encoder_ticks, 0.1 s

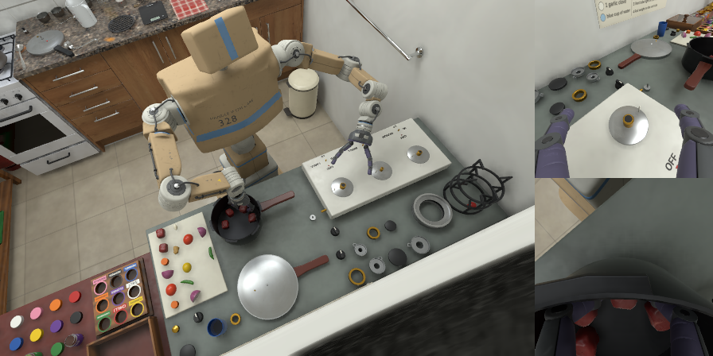R joints 89 20 -117 112 -64 -12 138, 306 -177 824, 0 0 -100, 75 67 0, 34, tips 0 -26 146, 0 25 146. L joints 29 57 -19 100 -59 6 144, 473 272 985, 49 -69 -53, -82 -58 0, 126, tips 0 75 146, 0 -74 147. Torso joints 528. Base. Camera 798 -250 1970, -43 19 -88, 54 84 -8
3061,2277,713,3319,1317,1914,3614,34,0,-26,146,0,25,146,2382,2697,1827,3190,1379,2121,3689,126,0,75,146,0,-74,147,528,0,0,2048

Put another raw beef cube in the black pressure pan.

3060,2277,713,3319,1317,1914,3614,41,0,-29,146,0,29,146,2382,2697,1827,3190,1379,2121,3689,126,0,75,146,0,-74,147,528,0,0,2048
